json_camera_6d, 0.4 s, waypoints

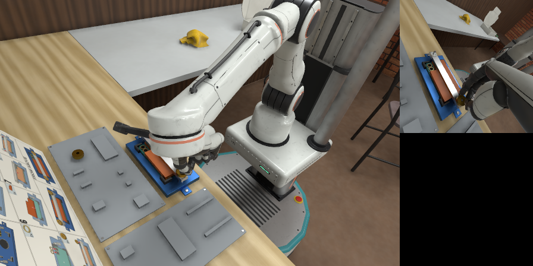R -41 90 710, -11 72 68, 32 -63 71, 0, tips 9 63 170, 34 85 178, 9 83 176, -14 59 84, -31 57 77. Base. Camera 616, 12 -73 -67
{"arm": {"position": [-0.041, 0.090, 0.710], "rotation": [-0.941, -0.295, 0.166, 0.322, -0.626, 0.710], "gripper": 0.000, "thumb": [0.009, 0.063, 0.170], "index": [0.034, 0.085, 0.178], "middle": [0.009, 0.083, 0.176], "ring": [-0.014, 0.059, 0.084], "little": [-0.031, 0.057, 0.077]}, "base": [0.000, 0.000, 0.000]}

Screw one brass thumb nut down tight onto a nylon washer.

{"arm": {"position": [-0.046, 0.092, 0.711], "rotation": [-0.935, 0.141, -0.326, -0.331, -0.681, 0.654], "gripper": 0.041, "thumb": [0.025, 0.029, 0.178], "index": [0.034, 0.094, 0.178], "middle": [0.009, 0.092, 0.178], "ring": [-0.014, 0.057, 0.092], "little": [-0.029, 0.056, 0.085]}, "base": [0.000, 0.000, 0.000]}
